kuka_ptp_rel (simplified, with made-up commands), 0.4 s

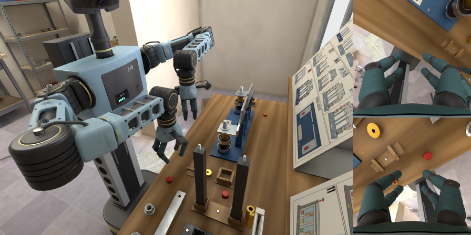R joints 96 42 -98 127 -89 84 28, 350 -98 76, 0 0 -100, -54 -84 0, 40, tips 19 -28 131, 19 28 131, -19 28 131, -19 -27 131. L joints 104 40 -94 127 -79 88 28, 340 88 132, 0 0 -100, 51 -86 0, 40, tips 18 28 131, 19 -28 132, -19 -28 131, -19 28 131. Torso joints 619. Base. Camera 624 -498 543, -43 72 -55, 89 45 -10

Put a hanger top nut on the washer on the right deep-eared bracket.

R: PTP_REL {A1 -0.05, A2 0.81, A3 -0.05, A4 0.36, A5 -0.11, A6 -0.17, A7 -0.43}
R: GRIP(40.4)
L: PTP_REL {A1 0.12, A2 -0.83, A3 0.09, A4 -0.34, A5 0.19, A6 0.14, A7 0.48}
SET_base({forward -0.1, left -36.5, turn_left 0.02})
